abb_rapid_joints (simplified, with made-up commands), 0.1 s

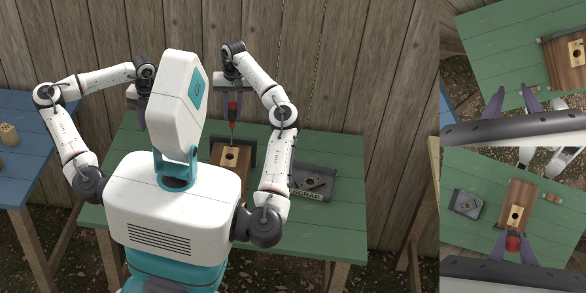R joints 113 0 -98 48 -68 99 31, 549 -12 307, 1 0 -100, -30 95 0, 29. L joints 118 50 -104 101 -72 94 50, 450 249 257, 0 0 -100, 0 -100 0, 46. Torso joints 329. Base. Camera -804 -384 1489, 69 21 -69, 30 -95 0
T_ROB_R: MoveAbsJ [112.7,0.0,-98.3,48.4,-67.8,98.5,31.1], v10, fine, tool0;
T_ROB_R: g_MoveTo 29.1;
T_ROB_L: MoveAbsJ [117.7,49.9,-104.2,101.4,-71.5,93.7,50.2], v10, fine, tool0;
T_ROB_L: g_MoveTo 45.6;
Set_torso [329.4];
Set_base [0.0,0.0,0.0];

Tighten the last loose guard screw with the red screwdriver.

T_ROB_R: MoveAbsJ [111.7,-0.4,-96.2,47.8,-70.0,99.7,5.4], v100, fine, tool0;
T_ROB_R: g_MoveTo 0.0;
Set_base [0.0,-0.1,0.0];
